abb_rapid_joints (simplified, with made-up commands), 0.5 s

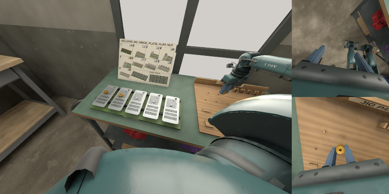R joints 53 97 -69 74 -82 76 -9, 301 -673 66, 0 0 -100, -25 -97 0, 26. L joints 138 83 -120 130 -75 99 44, 309 331 209, 0 0 -100, -5 -100 0, 94. Torso joints 373. Base. Head -25 46. Camera 102 -34 482, 63 -30 -72, -43 -90 0
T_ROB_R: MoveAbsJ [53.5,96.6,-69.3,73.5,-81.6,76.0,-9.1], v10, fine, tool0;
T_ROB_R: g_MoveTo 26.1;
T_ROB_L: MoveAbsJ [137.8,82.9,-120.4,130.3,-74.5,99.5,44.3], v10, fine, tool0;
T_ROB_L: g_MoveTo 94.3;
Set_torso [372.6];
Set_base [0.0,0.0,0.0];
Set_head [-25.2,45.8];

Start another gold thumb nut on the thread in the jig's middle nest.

T_ROB_R: MoveAbsJ [56.7,94.1,-66.6,94.6,-88.2,79.5,-35.3], v300, fine, tool0;
T_ROB_R: g_MoveTo 13.5;
